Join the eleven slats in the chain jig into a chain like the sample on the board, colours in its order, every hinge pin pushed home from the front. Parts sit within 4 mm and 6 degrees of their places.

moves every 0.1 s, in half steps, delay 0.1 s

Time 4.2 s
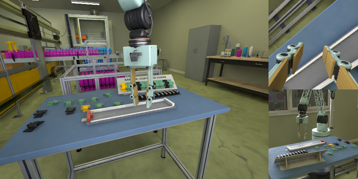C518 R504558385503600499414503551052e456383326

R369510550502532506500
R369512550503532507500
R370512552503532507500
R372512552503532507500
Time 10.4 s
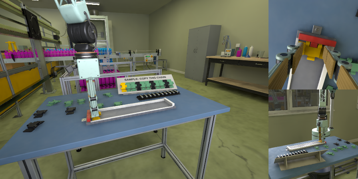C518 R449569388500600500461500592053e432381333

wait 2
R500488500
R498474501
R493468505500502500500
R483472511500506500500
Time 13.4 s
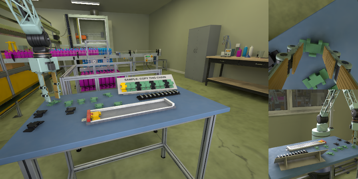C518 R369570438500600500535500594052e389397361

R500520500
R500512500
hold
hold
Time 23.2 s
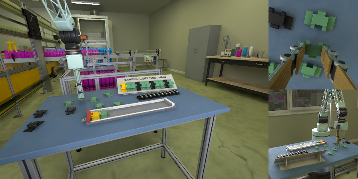C518 R413564440500600501458500591041e413393359

R581500434498506501500
R593500426
R599498421499506498500
R599500420497506497500
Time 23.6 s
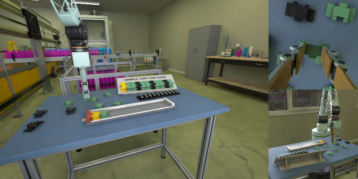C518 R431562426498600502461498592041e424387348

R598500418496506495500
R597500420496506495500
R598500422496506495500
R598502422496506495500
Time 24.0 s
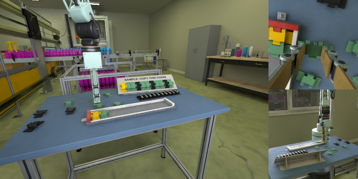C518 R448562412498600502465498594041e431384341

R589510428496506495500
R575514440
R549516462496502495500
R526510478
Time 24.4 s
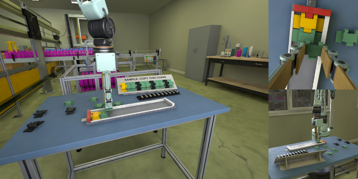C518 R466564397498600502468498595041e441382334

R510506492
hold
hold
hold
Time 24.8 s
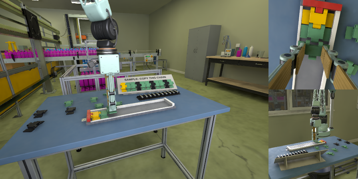C518 R470565394500600500469500595041e442383334

R500510500
R498522501
R498526501
R496522500
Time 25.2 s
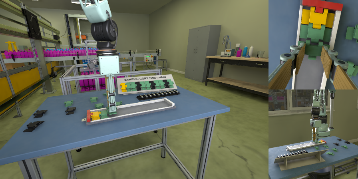C518 R470568394500600500469500595041e443384336

R497512499
R497506499
hold
hold
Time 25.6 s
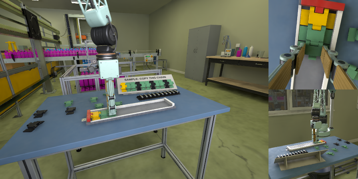C518 R469571394500600500469500595041e444385339

R500500500
hold
R500500500500500500514
R500500500500500500511
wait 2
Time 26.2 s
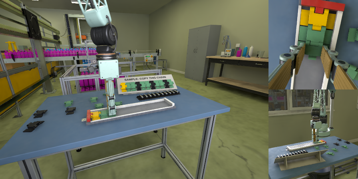C518 R469571394500600500469500595047e444385339

hold
hold
R500484500
R498470501
R492458501
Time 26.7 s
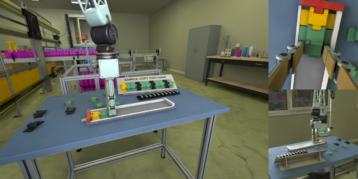C518 R469569394500600500469500595053e443385338

R479462502500502500500
R448474505
R414490506
R385502511500502500500
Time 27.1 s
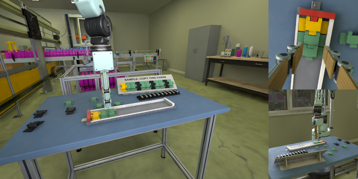C518 R462562395500600500470500595053e438381332

R370500511
R363500510499502503500
R364500512500502504500
R366502511500502506500
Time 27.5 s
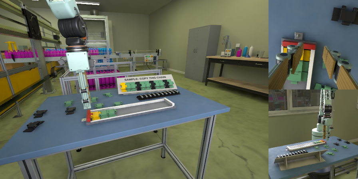C518 R435562397503600500471501596053e424380332

R366502511
R364502512499502507500
R361500510
R359502511501502508500
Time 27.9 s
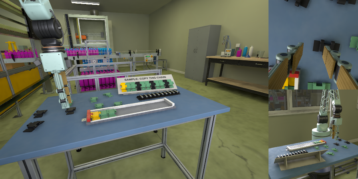C518 R408562400504600500473501596053e411380333

R359506511501502508500
R372514510
R386522509499502507500
R422520506
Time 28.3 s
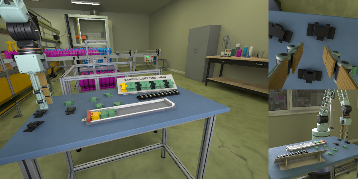C518 R381564402504600500474501597053e397382336

R454516504
R483506501
hold
hold
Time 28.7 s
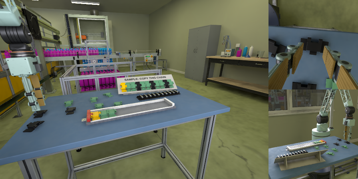C518 R372566402502600500475501597053e391384339

hold
R499516503
R499528503
R498536501
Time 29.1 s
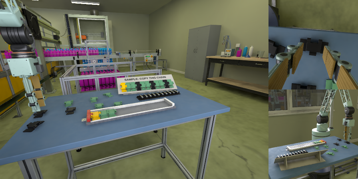C518 R372568403500600500475500597053e391384340

R499528498
R500520500
R500512500
hold
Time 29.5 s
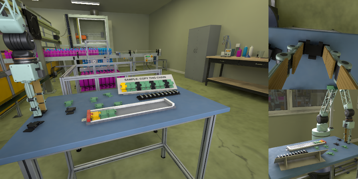C518 R372574403500600500475500597053e390387346

hold
hold
R500500500500500500478
hold
hold
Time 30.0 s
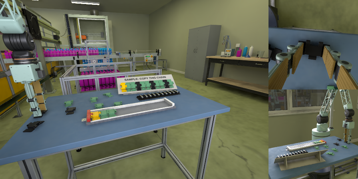C518 R372574403500600500475500597052e390387346

hold
hold
hold
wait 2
R500482500
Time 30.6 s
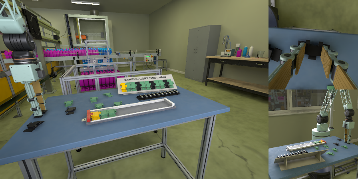C518 R372574403500600500475500597041e390387346

R502464499
R508444499
R520444500
R551460498
